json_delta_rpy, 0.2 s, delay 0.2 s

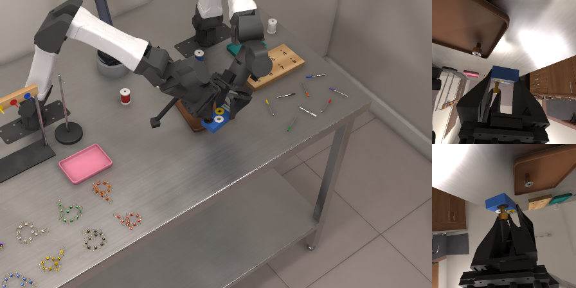R 391 49 957, 15 73 -67, -98 18 -2, 18. L 391 116 925, 11 -64 -76, 99 14 2, 45. Camera 1372 -765 2327, -49 43 -76, 61 79 5

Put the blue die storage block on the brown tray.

{"right": {"grip": 0.10}, "left": {"grip": 0.46}}
